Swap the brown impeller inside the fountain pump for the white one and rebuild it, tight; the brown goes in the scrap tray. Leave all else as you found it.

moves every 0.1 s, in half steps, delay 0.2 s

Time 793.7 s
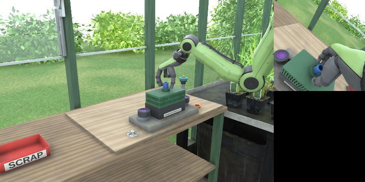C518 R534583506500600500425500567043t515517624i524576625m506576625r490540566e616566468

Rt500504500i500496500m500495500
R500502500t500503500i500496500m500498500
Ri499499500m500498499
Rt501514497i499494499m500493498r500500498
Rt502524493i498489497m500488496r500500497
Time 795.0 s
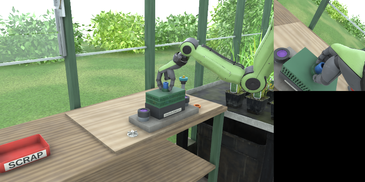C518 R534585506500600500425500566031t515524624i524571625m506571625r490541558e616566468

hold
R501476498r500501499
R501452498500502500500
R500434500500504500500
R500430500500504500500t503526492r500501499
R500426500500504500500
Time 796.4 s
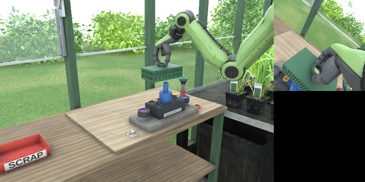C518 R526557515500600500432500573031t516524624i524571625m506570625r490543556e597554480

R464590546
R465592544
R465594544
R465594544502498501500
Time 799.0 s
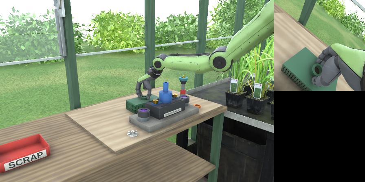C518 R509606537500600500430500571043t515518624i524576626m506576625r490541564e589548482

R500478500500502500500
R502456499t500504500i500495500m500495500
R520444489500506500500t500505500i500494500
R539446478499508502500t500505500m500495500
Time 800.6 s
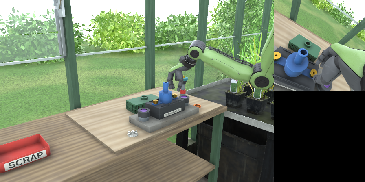C518 R547589516497600498446500584031t515524624i523570625m506570625r490540566e629565475

hold
hold
R500516500
R500532500500496500500
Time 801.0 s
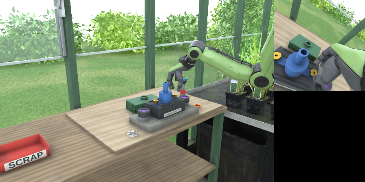C518 R547589516497600498446500584031t515524624i523570625m506570625r490540566e628565475

R500540500
R499536496499496502500
R494522478496496505500
R485508465493498509500
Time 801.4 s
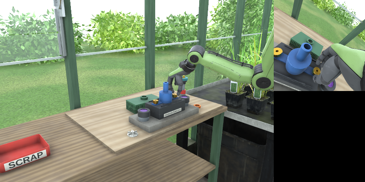C518 R546596516497600498443500582031t515524624i523570625m506570625r490540566e630566473

R474500491496500505500
R474500528502500499500m501496499
R508498552509500490500
R551500549511500482500m500499500
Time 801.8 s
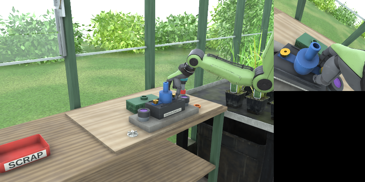C518 R542597515494600496443500582031t515524624i523570625m506570625r490540566e627566472

R563500513
R544498475500500500500t495507499
R496500449492500512500t499502500
R448498448489500518500
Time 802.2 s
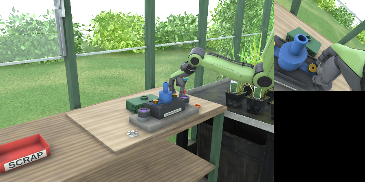C518 R552597518501600500443500582031t515523624i523570625m506570625r490540566e634565475

R434500482
R453500520498500499500i500494499
R506498547508500488500i500499500
R553498550511500482500
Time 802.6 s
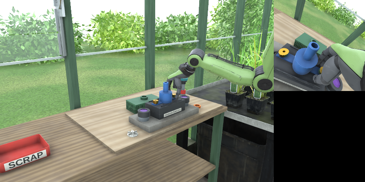C518 R542597515494600496443500582031t514524624i523570625m506570625r490540566e627566472

R565500514
R542500474502500501500t496506499
R492500448492500512500
R446500448489500518500
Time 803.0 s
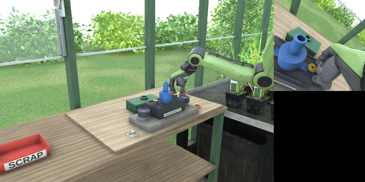C518 R552597518501600500443500582031t515523624i523570625m506570625r490540566e634565475

R434500482t501500500i501494499
R453500520500498500500i500495499
R506498547508498488500i500499500
R553500550511500482500
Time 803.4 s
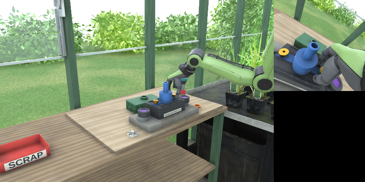C518 R542597515494600496443500582031t515524624i524570625m506570625r490540566e627566472

R565500514t497501500
R544500475500500500500t494506499
R492500448492500512500
R446500448489500518500t500501500
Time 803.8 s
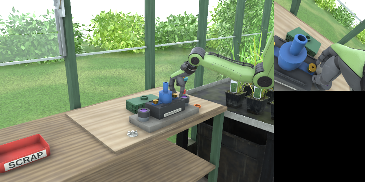C518 R552597518501600500443500582031t515523624i524570625m506570625r490540566e634565475

R433500481
R453500520500500500500i500494499
R506498547508500488500i500499499
R553500550511500482500
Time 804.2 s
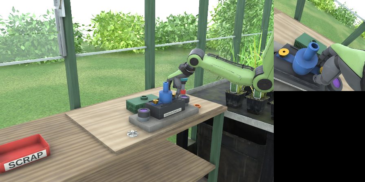C518 R542597515494600496443500582031t515524624i524570625m506570625r490540566e627566472

R565500514i500501500
R544500475502500501500t494506499
R492500448492500512500
R446500448489500518500t500501500
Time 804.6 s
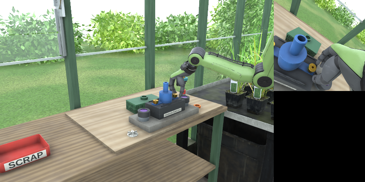C518 R552597518501600500443500582031t515524624i524570625m506570625r490540566e634565475

R433500481t501500500
R453500520500498500500i500495500
R506498547508500488500
R553500550511500482500
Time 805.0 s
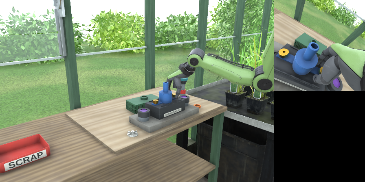C518 R542597515494600496443500582031t515524624i524570625m506570625r490540566e627566472

R565500514t497501500
R550500479502500499500t494507499i500501500
R525500472t498502500
R506500485
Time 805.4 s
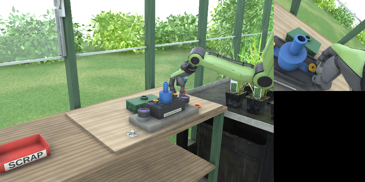C518 R552596519501600501443500582031t515523624i524569626m506570625r490540566e635565475

Rt501500500
Ri500498499
R495500495499500502500
R467500476493500509500
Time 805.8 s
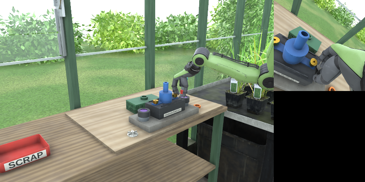C518 R553596517501600501443500582031t515524624i523571625m506570625r490540566e636565475

R438500462489500516500i501498500
R430500483i501493500
R451500518500500500500i501494500
R506500547507500490500i500499500
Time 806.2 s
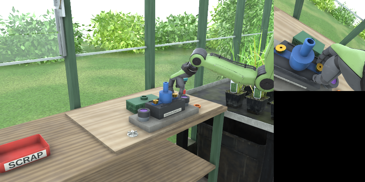C518 R544597513494600495443500582031t515524624i524570625m506572626r490540566e629566471

R554500550513500485500i500501500
R567500514t497501500
R544500475500498500500t492507499
R491500450493500510500t498502500
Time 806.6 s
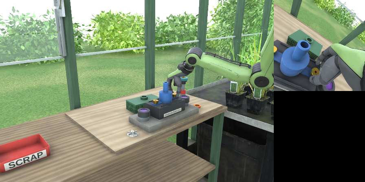C518 R550596520501600501443500582032t517522625i524569625m506570625r490540566e632564476

R446500450487500515500
R434500482
R455500521500500500500i500495499
R506498547509500490500i500499500
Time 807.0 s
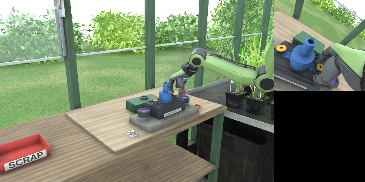C518 R544597513494600495443500582032t515524625i524571626m506572626r490540566e629566471

R553500550513500485500
R565500514
R544500475501500498500t494507498
R492500448493500510500t499502499
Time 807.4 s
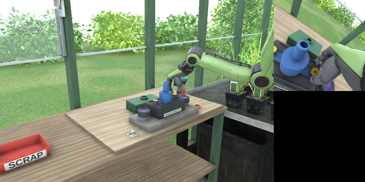C518 R550596520501600501443500582033t516522625i524570626m506570625r490540566e632564476

R446500450489500518500
R434500482
R453500520500500500500i500495499
R506500547508498488500i500499500
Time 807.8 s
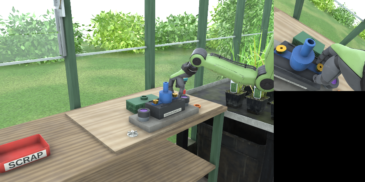C518 R544596513493600496443500582032t515524624i524570626m506572626r490540566e629566471

R553500550511500482500
R565500514
R546500476500500500500t493507499
R494500448493498510500t499502500
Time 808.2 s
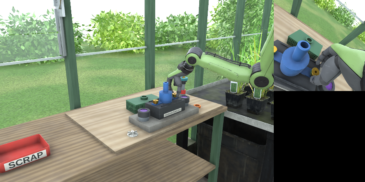C518 R550596520502600501443500582033t516522624i524569626m506570625r490540566e632564476

R446500450489500518500
R432500483i501494499
R453500520500500500500i500495499
R506498547508498488500i500499500
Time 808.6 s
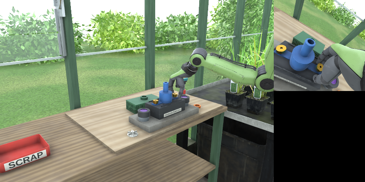C518 R544596513493600495444500583032t515524624i524570626m506572626r490540566e629566471

R553500550511500482500
R565500514
R546500476502500501500t493507499
R494500448492498512500
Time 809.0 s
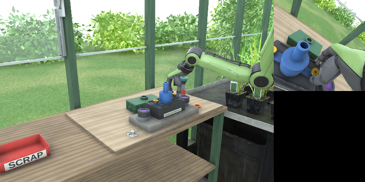C518 R550596520502600501443500582033t516522625i524569626m506570625r490540566e632564476

R446500448489500518500t500501500
R433500481
R453500520498500499500i500495499
R506500547508500488500i500499500
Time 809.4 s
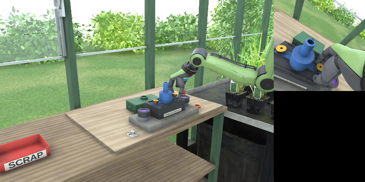C518 R544596513493600495443500582032t515524624i524570626m506572625r490540566e629566471

R554500550511498482500
R565500514t498501500i500501500
R542500474500500500500t497506499
R491500450492500512500t499501499
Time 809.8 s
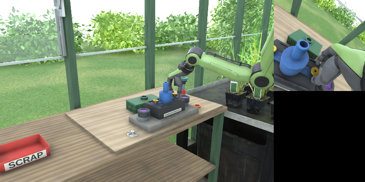C518 R550596520502600501443500582032t515523625i524569626m506570625r490540566e632564476

R446500450489500518500
R436500484i500494499
R456500523498500499500i500496499
R507498550508500488500t500500501i500499500
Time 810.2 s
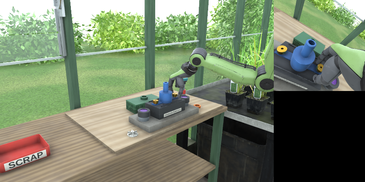C518 R544596513493600496443500582032t515524624i524571626m506571625r490540566e629566471

R553500550511500482500
R565500514
R548500476502500501500t498507499
R525500470t500502499
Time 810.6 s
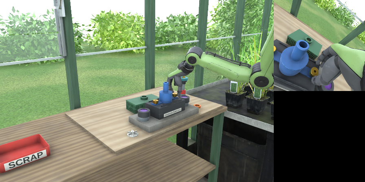C518 R550596521502600501443500582033t515522625i524570626m506570625r490540566e632564476

hold
hold
hold
R465500476493500509500
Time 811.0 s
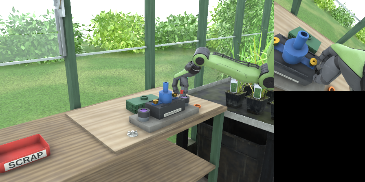C518 R553596517501600501443500582031t515524624i524570626m506570625r490540566e636565475

R437500459489500518500
R432500483
R455500521500500500500i500496499
R506498547508500488500i500499500
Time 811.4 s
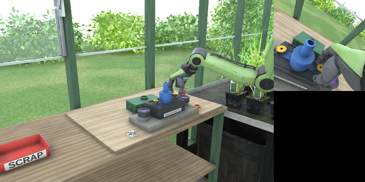C518 R544596513493600496443500582032t515524624i524570626m506571625r490540566e629566471

R554500550511500482500
R565500514
R542500474502498501500t498507500
R492500448493500510500t500502500
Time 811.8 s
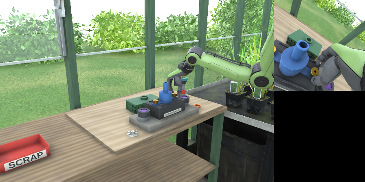C518 R550596521502600501443500582032t515522624i524569626m506570625r490540566e632564476

R446500448487500517500
R436500484t500499500i500494499
R455502519498500499500
R497500526504500495500
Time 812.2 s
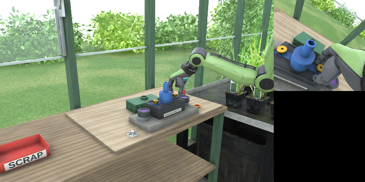C518 R544596513494600495443500582031t515524624i524570626m506571625r490540566e629566471

R532498511504500495500
R535498501503500497500
hold
hold
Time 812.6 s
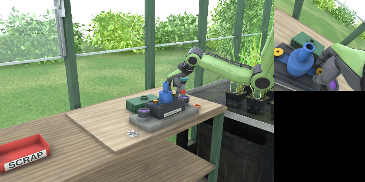C518 R546596516497600498443500582031t515524624i524570626m506570625r490540566e630566474

Rt500504500i500495500m500496500
Rt500505500
Ri500494500m500495500
Rt500504500i500494500m500495500
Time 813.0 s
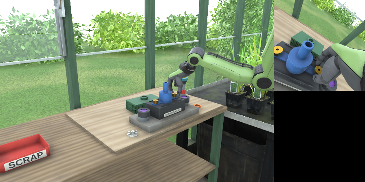C518 R546596516497600498443500582025t515527624i524566626m506567625r490540566e630565474

Rt500504500i500494500m500495500
Rt500499500i500499500m500498500
Rt501506498i499496498m500498498r500500499
Rt501513496i499494497m500495497r500500497
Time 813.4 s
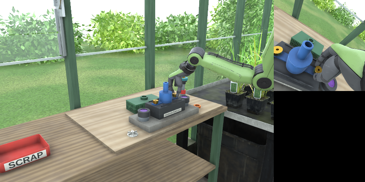C518 R546596516497600498443500582019t515528625i524562626m506563626r490540566e630565474

Rt502518494i498491497m500493497
Rt502517495r500500497
Rr500500497
R500500500r500500497
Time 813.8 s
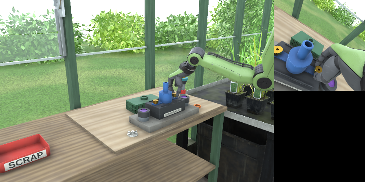C518 R546596516497600498443500582017t515530624i524562625m506563625r490540563e630565474

Rr500500497
R500496500
R500482500500502500500r500501497
R494470507500504500500
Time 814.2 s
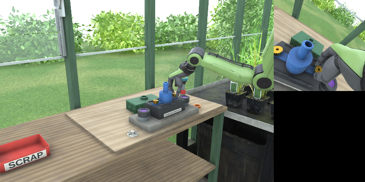C518 R546596516497600498443500582017t515530624i524562625m506563625r490540559e630565474

R474478526500506500500
R453496549r500501499
R434510565500502500500
R425516575
